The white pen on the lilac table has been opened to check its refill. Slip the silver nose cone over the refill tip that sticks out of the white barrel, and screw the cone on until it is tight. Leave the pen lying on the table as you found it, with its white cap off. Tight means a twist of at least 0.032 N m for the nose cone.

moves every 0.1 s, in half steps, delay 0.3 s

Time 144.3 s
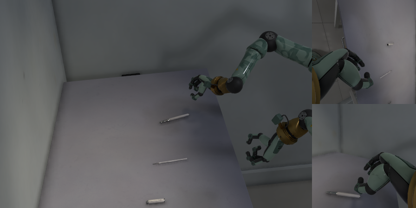C530 R515724660427567513489470595013t514521591i514557591m505537562e587683668 L552715559421519558511411545010t514477591i514444592m506463562e614690498

hold
hold
hold
hold
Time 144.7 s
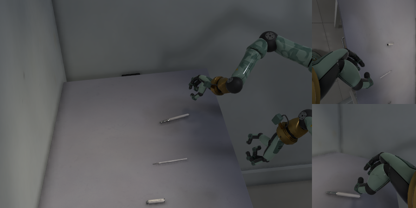C530 R515724660427567513489470595013t514521591i514557591m505537562e587683668 L552715559421519558511411545010t514477591i514444592m506463562e614690498

done
